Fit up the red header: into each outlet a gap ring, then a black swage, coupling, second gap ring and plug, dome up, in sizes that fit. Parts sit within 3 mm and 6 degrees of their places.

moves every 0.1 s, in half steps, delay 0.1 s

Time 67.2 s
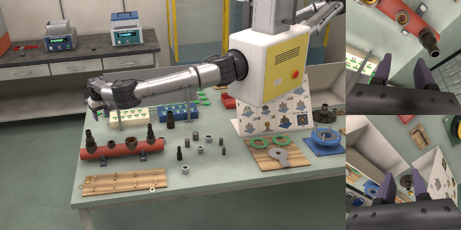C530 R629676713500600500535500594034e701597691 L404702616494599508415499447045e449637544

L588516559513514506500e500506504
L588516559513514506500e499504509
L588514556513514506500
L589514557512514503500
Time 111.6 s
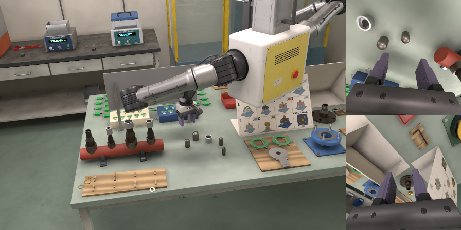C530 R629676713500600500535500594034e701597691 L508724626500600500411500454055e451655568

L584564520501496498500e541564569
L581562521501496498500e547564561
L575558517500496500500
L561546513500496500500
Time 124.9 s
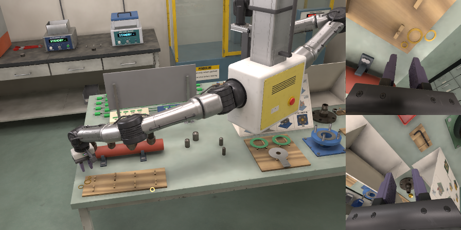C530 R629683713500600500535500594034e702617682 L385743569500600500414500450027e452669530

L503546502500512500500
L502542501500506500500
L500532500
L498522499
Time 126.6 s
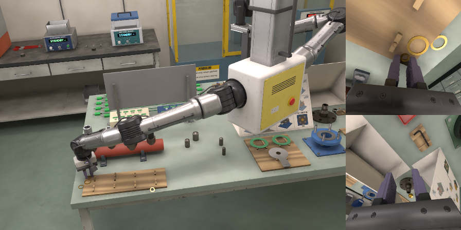C530 R629683713500600500535500594034e702617681 L386755569500600500410500457016e451673535

hold
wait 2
L502476504
L506448509
L513424525
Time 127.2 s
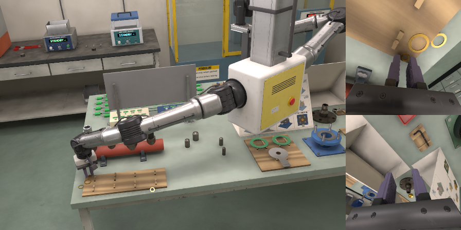C530 R630683713500600500535500594034e702617681 L386751570500600500410500457016e451672534

L524410541500498500500
L529404552500496500500
L530406553
L530408557501496498500
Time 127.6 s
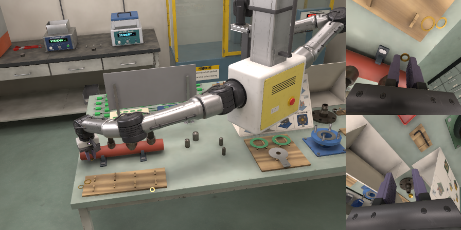C530 R629683713500600500535500594034e702617681 L391732579499600500411499455016e453665528

L532412561501496498500e496478507
L537420569498496499500e495478516
L541428574498496499500e488478526
L543440577501496498500e488484533
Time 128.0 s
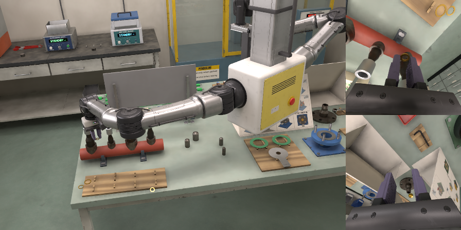C530 R629683713500600500535500594034e702617682 L399713593499600500412499452016e452660529

L541454576501496498500
L536472563500496500500
L526484548
L514492526501498498500
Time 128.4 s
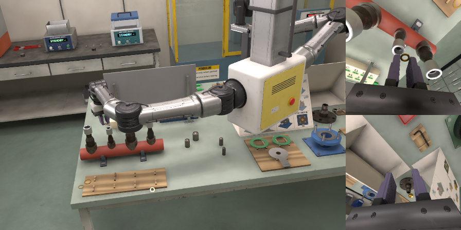C530 R629683713500600500535500594034e702617681 L407704607499600500414500450016e450658536

hold
L498500499500500500500
hold
L500504500
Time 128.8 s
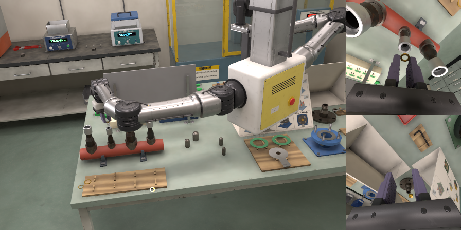C530 R629683713500600500535500594034e702617681 L408703609500600500414500449016e449658538

L500518500
L500534500
L500536500
L500528500
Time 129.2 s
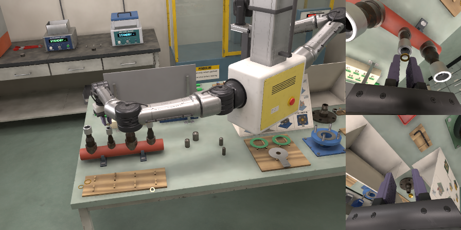C530 R629683713500600500535500594034e702617681 L408708610500600500414500449016e449659539

L498518499
L498510499
L500504500
hold
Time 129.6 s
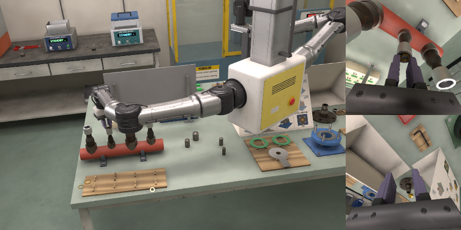C530 R629683713500600500535500594034e702617681 L408712609500600500414500449016e449660539

hold
L500500500500500500510
L500500500500500500508
hold
hold
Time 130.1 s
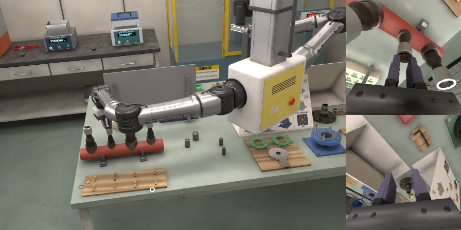C530 R629683713500600500535500594034e702617681 L408712609500600500414500449019e449660539

hold
hold
hold
hold
L497482493500498500520
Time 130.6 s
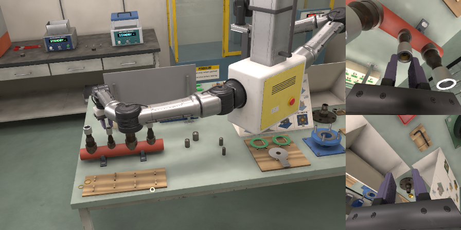C530 R629683713500600500535500594034e702617681 L408712609500600500414500449024e449660539

L494468484500492500500
L481474459500482500500
L470494436500472500500
L463518424500466500500
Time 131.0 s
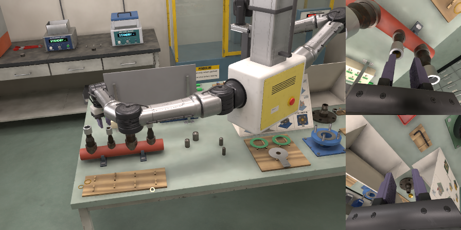C530 R629683713500600500535500594034e702617681 L405707603500600500419500441034e450659536

L463538424500466500500
L467554429500468500500
L468562432500470500500
L468564432500470500500
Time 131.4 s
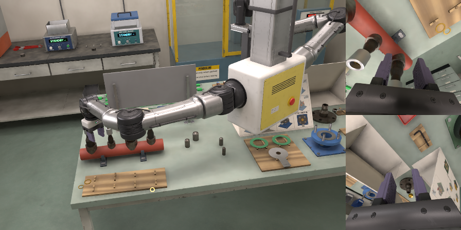C530 R629683713500600500535500594034e702617681 L397716587500600500436500423044e452661528

L466562434500470500500
L466562434500470500500
L466564434500470500500
L470562436499470502500
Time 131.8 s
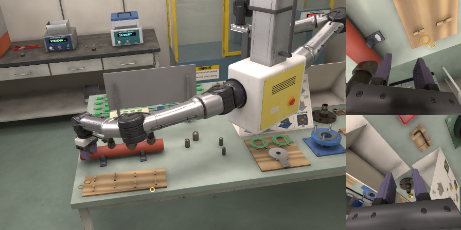C530 R629683713500600500535500594034e702617681 L390730572501600500456501410044e454664525

L473556442499474502500e498510506
L478544453500480500500e495508511
L482530465500484500500
L491518480
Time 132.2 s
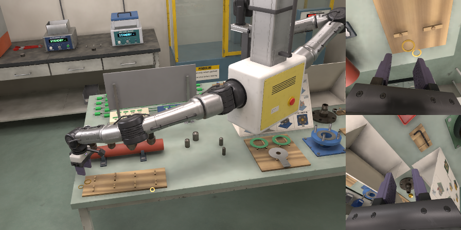C530 R629683713500600500535500594034e702617681 L385742560501600500473500404044e453666526

hold
hold
L499498502
L499502502
L499520502
